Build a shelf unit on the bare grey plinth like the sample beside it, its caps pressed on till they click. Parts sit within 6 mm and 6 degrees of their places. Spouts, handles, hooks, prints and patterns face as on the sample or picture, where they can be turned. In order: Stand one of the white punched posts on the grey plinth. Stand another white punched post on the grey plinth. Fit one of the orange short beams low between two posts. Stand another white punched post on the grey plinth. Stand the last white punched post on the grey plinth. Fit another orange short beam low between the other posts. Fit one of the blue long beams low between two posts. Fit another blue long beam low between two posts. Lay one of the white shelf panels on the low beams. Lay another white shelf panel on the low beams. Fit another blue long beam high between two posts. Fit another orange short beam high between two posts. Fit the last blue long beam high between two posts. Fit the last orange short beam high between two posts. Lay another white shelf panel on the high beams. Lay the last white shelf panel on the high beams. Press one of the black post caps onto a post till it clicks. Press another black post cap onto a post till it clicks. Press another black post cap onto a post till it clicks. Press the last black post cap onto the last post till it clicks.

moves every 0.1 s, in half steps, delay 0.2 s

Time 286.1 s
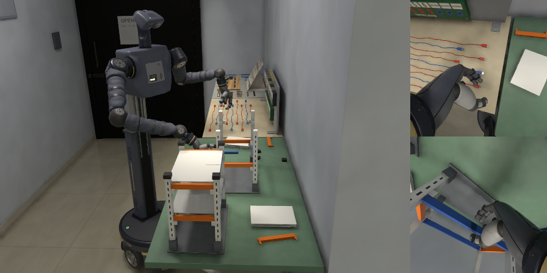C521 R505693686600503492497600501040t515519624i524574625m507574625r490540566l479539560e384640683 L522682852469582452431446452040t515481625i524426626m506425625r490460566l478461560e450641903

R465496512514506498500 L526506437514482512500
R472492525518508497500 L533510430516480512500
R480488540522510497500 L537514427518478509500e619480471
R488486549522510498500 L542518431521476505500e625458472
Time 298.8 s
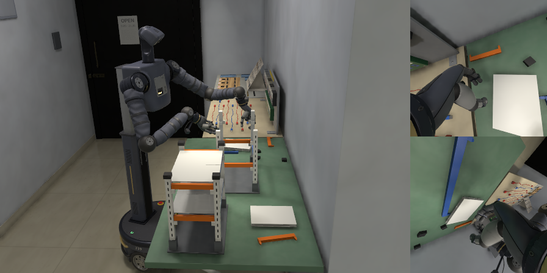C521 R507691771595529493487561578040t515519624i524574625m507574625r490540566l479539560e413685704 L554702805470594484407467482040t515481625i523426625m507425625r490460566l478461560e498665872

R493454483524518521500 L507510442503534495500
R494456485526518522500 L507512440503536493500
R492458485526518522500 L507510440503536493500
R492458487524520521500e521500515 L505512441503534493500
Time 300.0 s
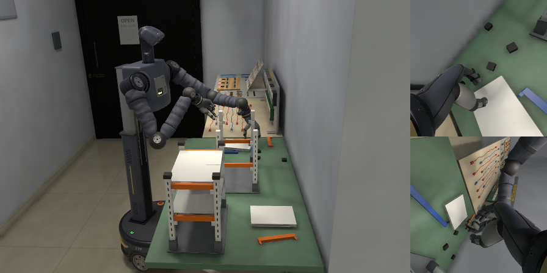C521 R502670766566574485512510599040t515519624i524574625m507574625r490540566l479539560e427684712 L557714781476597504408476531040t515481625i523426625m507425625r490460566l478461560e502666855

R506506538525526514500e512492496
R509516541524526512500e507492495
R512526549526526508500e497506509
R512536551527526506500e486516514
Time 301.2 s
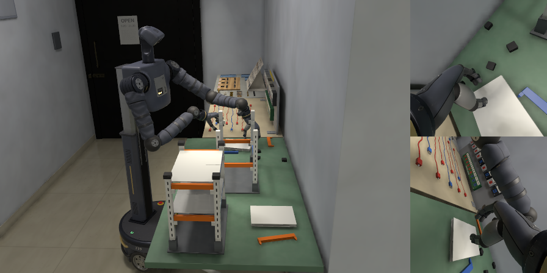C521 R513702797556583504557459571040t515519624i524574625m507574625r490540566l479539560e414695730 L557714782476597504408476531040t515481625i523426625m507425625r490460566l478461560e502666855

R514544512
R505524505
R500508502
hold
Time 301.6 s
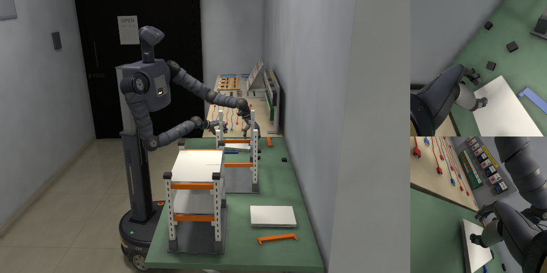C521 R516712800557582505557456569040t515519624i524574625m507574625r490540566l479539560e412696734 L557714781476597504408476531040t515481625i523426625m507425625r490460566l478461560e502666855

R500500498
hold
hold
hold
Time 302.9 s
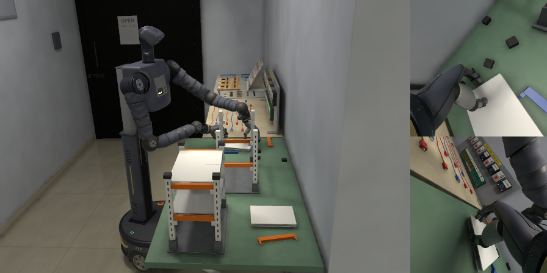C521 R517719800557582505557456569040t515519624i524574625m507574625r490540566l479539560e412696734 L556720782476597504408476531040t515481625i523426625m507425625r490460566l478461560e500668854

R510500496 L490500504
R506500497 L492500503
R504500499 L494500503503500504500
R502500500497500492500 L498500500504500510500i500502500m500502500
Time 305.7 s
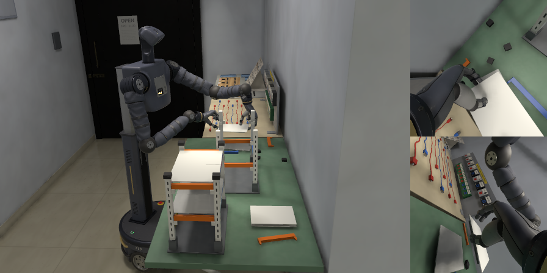C521 R508688797573567509536450579040t515519624i524574625m507574625r490540566l479539560e410693722 L549688784454588505413453516040t515481625i524426625m507426625r490460566l478461560e508656851

R483460484500484500500 L480460511500486502500
R485462484500484498500 L479462509500486502500m499505499e508482515
R487464484500484498500 L481466509500486502500e511474520
R488468486500484498500 L482470511500486502500e511472520
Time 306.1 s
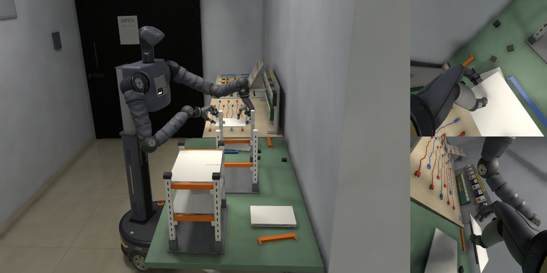C521 R504680794572567518527449582040t515519624i524574625m507574625r490540566l479539560e415688710 L546680786454589500412454506041t515481625i524425626m506425625r490460566l478461560e509654854

R488472486500486498500 L481472509500486502500i500505499e509478519
R490474485500486498500 L483476509500488502500m500505499e506484513
R492476485500486498500 L485478506500488502500e506484511
R494478487500486498500 L485480505500488502500e506482511
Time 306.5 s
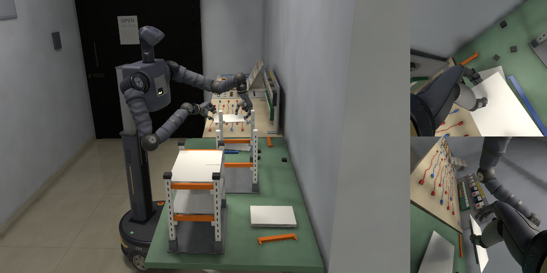C521 R501675792570567524520449584040t515519624i524574625m507574625r490540566l479539560e418681700 L543675788454589495411454498040t515481625i524426625m506426625r490460566l478461560e511649858

R494480489500486498500 L483482507500488502500i499504499e504486512
R494482487500488500500 L485482506500490502500e504486512
R496484486500488500500 L485484505500490502500m500505499e504486510
R496486488500488498500 L486488502500490502500e504486510
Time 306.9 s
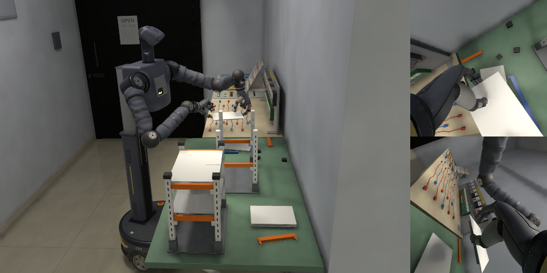C521 R499671790567567530512449585040t515519624i524574625m507574625r490540566l479539560e420673692 L541671789454589491412454490040t515481625i524426625m506426625r490460566l478461560e512646861

R498488488500490498500 L486488502498492502500e504486510
R498488490500490498500 L486488502498492502500i500504500e504488510
R496488490500490498500 L486488502500492502500m501505499e503488508
R498488490500490498500 L486490504500492502500e503486508
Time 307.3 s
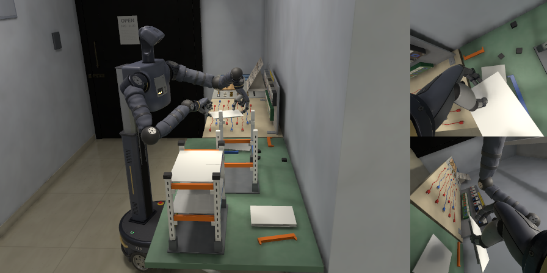C521 R497669788565567535506449586040t515519624i524574625m507574625r490540566l479539560e422666686 L539669790455588488413453484040t515481625i524426625m506425625r490460566l478461560e513643863

R498490490500490498500 L486490502500492502500m500505499e502486510
R500492490500490498500e505470483 L488492502500492502500e501486508
R498492490500490498500e504474485 L488492500500492502500e503486508
R498492490500492498500e506472485 L488494500498492500500e503488508
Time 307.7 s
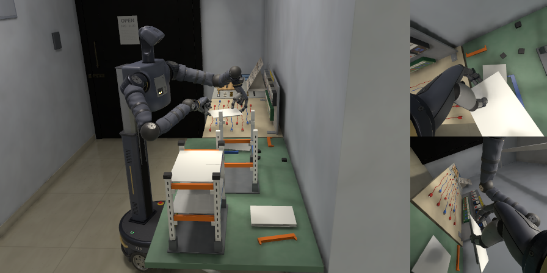C521 R496667786562567539500450586040t515519624i524574625m507574625r490540566l479539560e422659681 L538667791456588485414453478041t515481625i524425625m507425625r490460566l478461560e513640865

R501490492500492498500e506472485 L488492500498494500500e501488508
R501490492500492500500 L486492502500494502500e501488508
R498490490500490500500 L486492500500492502500e503484506
R496490488500490498500 L486492498500492502500i499505500e503484506
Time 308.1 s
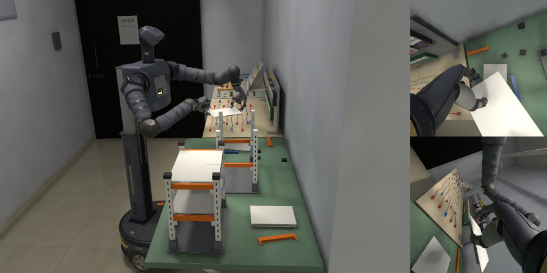C521 R495665783560568543495450586040t515519624i524574625m507574625r490540566l479539560e422653678 L536665791457589483416454473041t515481625i524425625m507425625r490460566l478461560e514637867

R498490486500490498500t495502500 L484490499498492502500e503484504
R498490486502488498500e495492495 L484490499498490500500i499505499e501486506
R498490486502488498500e493498497 L484490499500490500500e503486504
R496488486500488498500t495503499 L481490497500490502500e502488502
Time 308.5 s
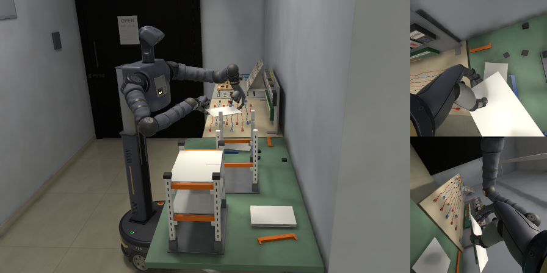C521 R493664781557568547489450586041t515519625i524574625m507574625r490540566l479539560e421651676 L534664792458588479418454467041t515481625i523425626m507425625r490460566l478461560e514634868

R493488483500488498500 L479488495498490502500e503484504
R493486479500488498500 L477486494498490502500i500505499m499505499e504482497
R490484477502486498500 L474484492500488502500e504482497
R490484477502486498500 L472486490500488500500m499505498e504482497
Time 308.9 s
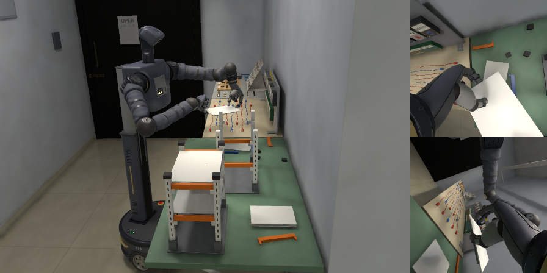C521 R491661777553568551482450585040t515520624i524574625m507574625r490540566l479539560e418651675 L531661791460588476421453460040t515481625i523426625m506426625r490460566l478461560e515630869

R488484474500486498500 L470484489498488500500e505474493
R485482470500484500500 L467482485498486502500e505470495
R485480468500484500500 L465480483500486502500e506464489
R482480466500484498500 L463480482500486502500m500504500e506464487
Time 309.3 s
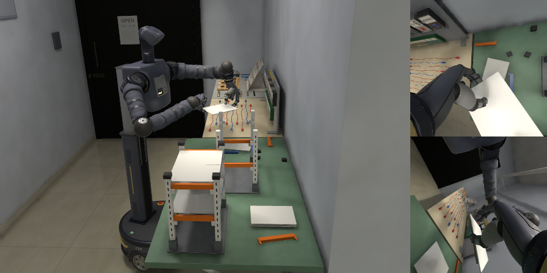C521 R487658771547567557473450582040t515520624i524574625m507574625r490540566l479539560e415651674 L526658790463588472425454452040t515481625i524426625m506426624r490460566l478461560e516625868

R480480465502486498500 L460478478498488502500m501504500e505464483
R480480465502486500500 L460478476498488500500e505462481
R478478463500486500500t494501500 L457478474498488500500e503456479
R476478463500486498500 L457478472498488502500e504458473
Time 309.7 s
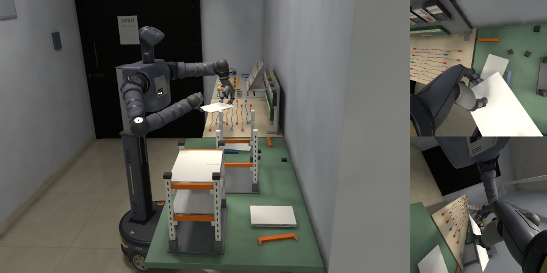C521 R483654764541567562465449579040t515520624i524574625m507574625r490540566l479539560e411649672 L519654786466589468431454445040t515481625i524426625m507425625r490460566l478461560e517617865

R478478463500486498500 L457476472500488502500i499504500e502454473
R478478461502486498500 L457476472500488502500e500448472
R476478463502486500500 L455478471498488502500e498452472
R476476465500486500500 L457476470498490500500e497454468
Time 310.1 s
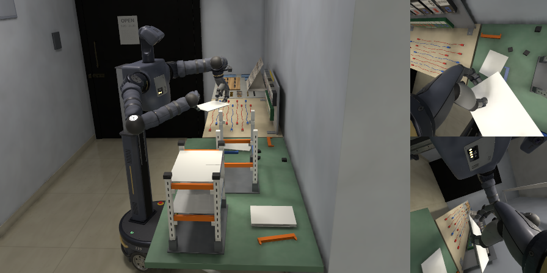C521 R476649754535567566457449575041t515518625i524574625m507574625r490540566l479539560e406646670 L510649780469589465437454438041t515481625i523425626m507425625r490460566l478461560e517607860

R478480467500486498500t494503499 L459478474498490500500e493450471
R481480469500488498500 L463480473498492502500m499506499e491450471
R482486477 L470486476498494502500e492462475
R486490486t495503499 L476490479i500506499e493470479
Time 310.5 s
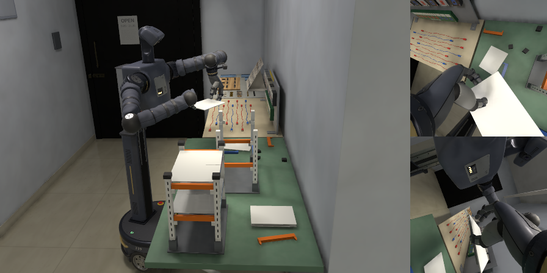C521 R471644747530567568451450571041t515519624i524574625m507574625r490540566l479539560e403643668 L503645775472589463442454433041t515481625i523425626m506425626r490460566l478461560e516597854

R493494495 L486492486e496484486
R498498502
Lm500506498
Rt494502500
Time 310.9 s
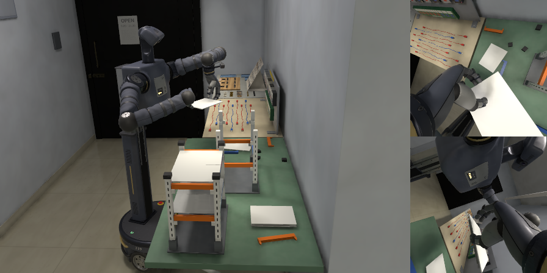C521 R469643745529567568451450571040t515520624i524574625m507574625r490540566l479539560e401641667 L501643773472589463442454433040t515481625i524426625m506425626r490460566l478461560e515593852

hold
hold
Lm500505499
hold
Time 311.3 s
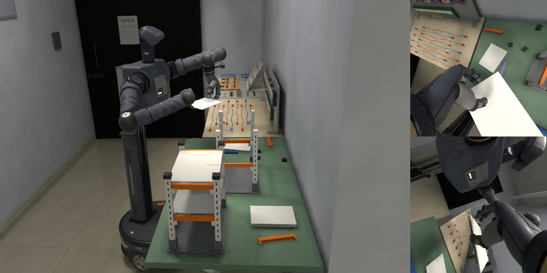C521 R469644745529568568451450571040t515519624i524574625m507574625r490540566l479539560e401641667 L501644773472589463442454433040t515481625i524426625m506426625r490460566l478461560e515593852

hold
Rt493503500 Li500505499 B500500498
B500500495
Rt493503499 B500500492
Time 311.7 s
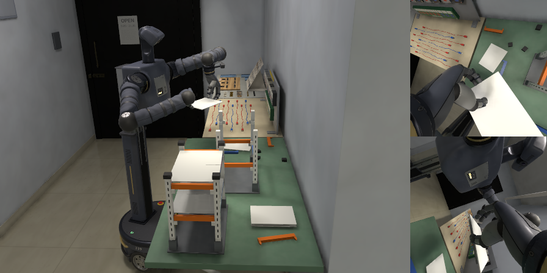C521 R469644745529568568451450571040t515519625i524574625m507574625r490540566l479539560e400641667 L501644773472589463442454433040t515481625i524426625m506426625r490460566l478461560e515593852

B500500490
B500500488
Rt493502499 B500500487
B500500485
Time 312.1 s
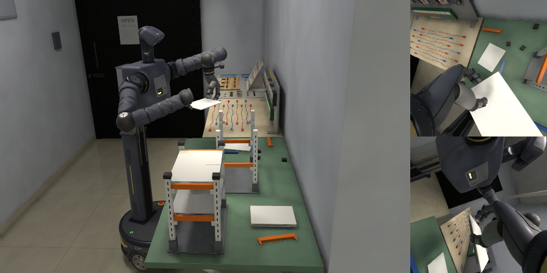C521 R467644743531568567453450573040t515520624i524574625m507574625r490540566l479539560e397641667 L500644770471589463440454435040t515481625i524426625m506426625r490460566l478461560e516593848

Lm500505500 B500500484
B500500483
Li499505500 B500500483
B500500483
